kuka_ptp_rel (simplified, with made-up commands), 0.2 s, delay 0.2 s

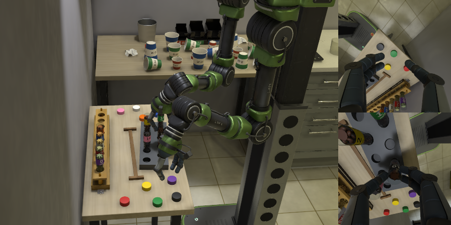R joints -46 -2 114 -35 -90 -125, 394 16 1002, 0 0 -100, -96 27 0, 23, tips 0 -22 146, 12 19 147, -12 19 146. L joints 20 -8 131 -12 -86 -165, 412 365 1070, -1 -1 -100, 78 62 -1, 44, tips 0 31 145, 12 -30 147, -12 -30 147. Torso joints 771. Base. Camera 591 1386 1984, -14 -83 -54, -99 13 4

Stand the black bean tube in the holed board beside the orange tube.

R: PTP_REL {A1 0.48, A2 2.33, A3 4.08, A4 0.13, A5 -4.85, A6 -4.34}
R: GRIP(6.4)
R: SET_middle({middle_x 0.0, middle_y -1.7, middle_z 0.3})
L: GRIP(44.2)
